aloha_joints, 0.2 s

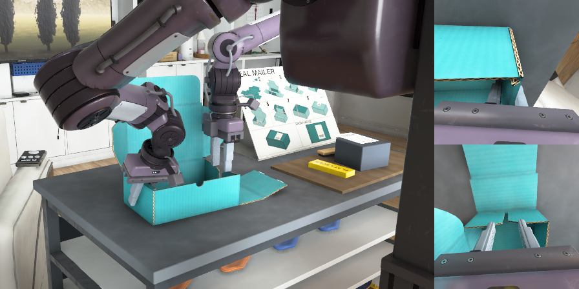R joints 83 21 -111 82 -66 -4 67, 492 -86 87, 1 0 -100, -100 10 -1, 42. L joints 43 36 -74 92 -44 -56 104, 520 136 37, 47 7 -88, 11 98 13, 14. Torso joints 829. Base. Camera -388 679 462, 73 -62 -27, -64 -77 2
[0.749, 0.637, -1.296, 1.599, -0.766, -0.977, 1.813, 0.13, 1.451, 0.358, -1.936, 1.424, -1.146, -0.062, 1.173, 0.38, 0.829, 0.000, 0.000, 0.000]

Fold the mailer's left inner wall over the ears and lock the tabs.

[0.751, 0.616, -1.312, 1.576, -0.766, -1.021, 1.811, 0.06, 1.445, 0.357, -1.940, 1.418, -1.141, -0.060, 1.169, 0.38, 0.828, 0.000, 0.000, 0.000]
